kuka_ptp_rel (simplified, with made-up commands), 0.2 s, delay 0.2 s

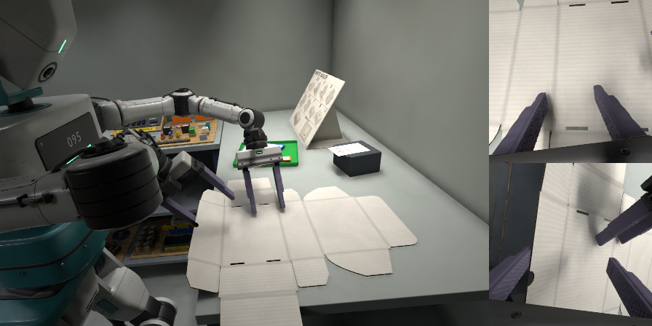R joints 98 10 -98 124 56 -84 24, 399 56 64, 55 21 -81, 82 1 57, 111. L joints 86 42 -93 84 112 -58 -48, 547 104 21, 8 -56 -82, -99 -15 0, 70. Torso joints 311. Base. Camera 509 -562 467, -2 91 -42, 100 -2 -10

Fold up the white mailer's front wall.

R: PTP_REL {A1 -0.39, A2 1.51, A3 2.43, A4 -7.17, A5 7.15, A6 2.79, A7 -8.85}
R: GRIP(97.1)
L: GRIP(70.2)
